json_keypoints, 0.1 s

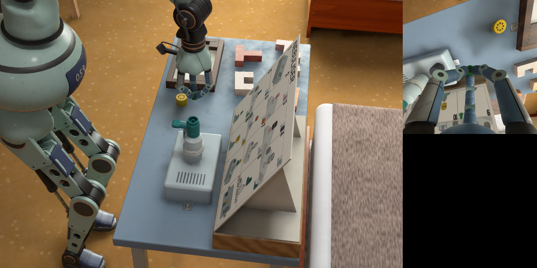R 421 -86 134, -1 1 -100, 68 73 0, 7, tips 0 -11 146, 10 6 146, -10 6 146. Base. Camera 690 -1358 1237, -14 71 -69, 98 18 -1
{"arm": {"points": [421.2, -86.6, 253.5, 411.5, -95.5, 133.5, 429.7, -76.1, 133.5], "thumb": [0.0, -10.5, 146.0], "index": [10.3, 5.6, 145.6], "middle": [-10.0, 6.2, 145.6]}, "base": [0.0, 0.0, 0.000]}

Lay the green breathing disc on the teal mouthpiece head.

{"arm": {"points": [428.5, -128.6, 281.5, 421.0, -135.1, 161.5, 434.8, -120.6, 161.5], "thumb": [0.0, -0.3, 140.9], "index": [-2.7, -1.4, 138.6], "middle": [3.0, -0.8, 138.6]}}
